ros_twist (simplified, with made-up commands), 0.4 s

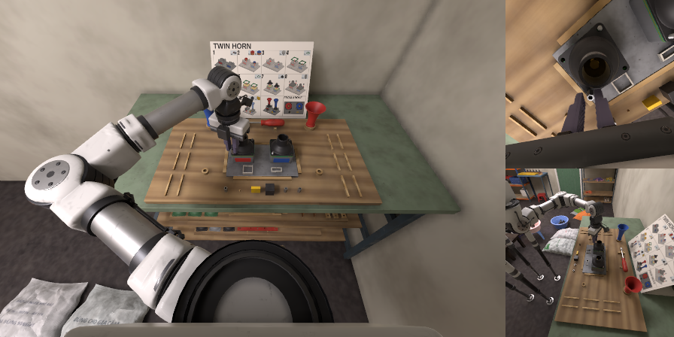R 689 69 959, 0 0 -100, -42 -91 0, 16. Base. Head 0 52. Camera 245 0 1423, 61 0 -79, 0 -100 0

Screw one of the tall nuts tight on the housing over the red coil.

twist: {linear: {x: 0.000, y: 0.000, z: 0.005}, angular: {x: 0.00, y: 0.00, z: 0.51}}
gripper: {position: 0.016}
cmd_vel: {linear: {x: 0.000, y: 0.000}, angular: {z: 0.000}}
head: {pan: 0.00, tilt: 0.00}
